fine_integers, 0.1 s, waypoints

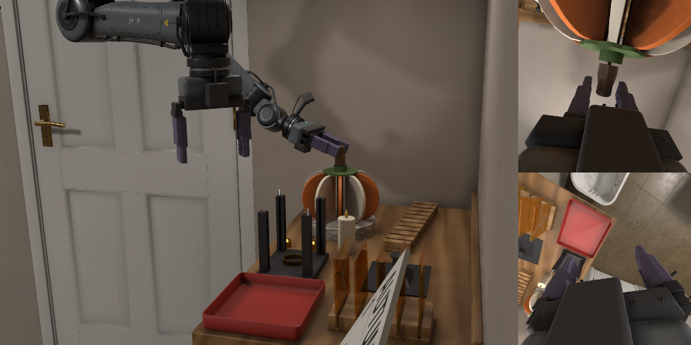R 160 -350 1120, 0 0 -100, -78 -62 0, 94. L 255 231 1014, 91 -24 -34, 25 97 -2, 41. Base. Camera 542 -1247 1310, -31 92 -23, 95 31 -3
16025,-35000,111953,28274,-13657,36,9400,25451,23054,101400,2309,19040,-1873,4050,0,0,0

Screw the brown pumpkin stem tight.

15986,-35008,111951,28271,-13654,36,9400,25926,23211,102900,2889,24313,-1145,4050,-33,1,0
